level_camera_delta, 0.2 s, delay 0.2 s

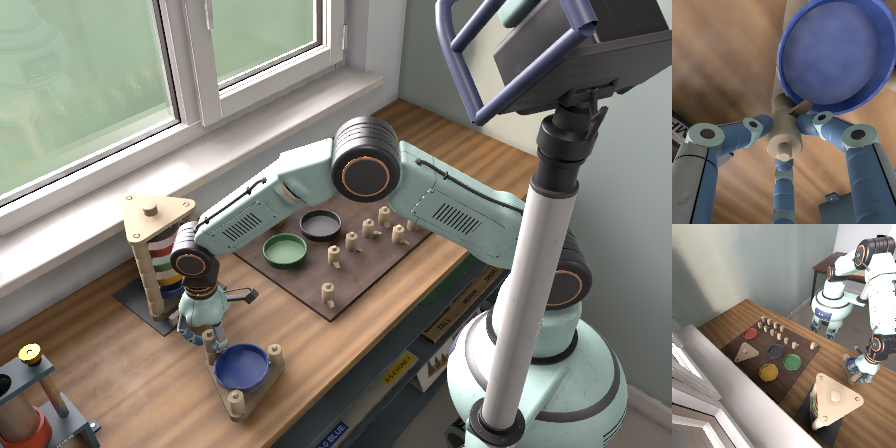R -237 948 717, -2 100 1, -34 0 -94, 25, tips 0 -20 146, 17 11 146, -18 11 146. Base. Camera 1041, 1 66 75, 100 -2 0

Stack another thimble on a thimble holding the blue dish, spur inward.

R504473503500500500516t500491500i507504500m494503500 B500500500
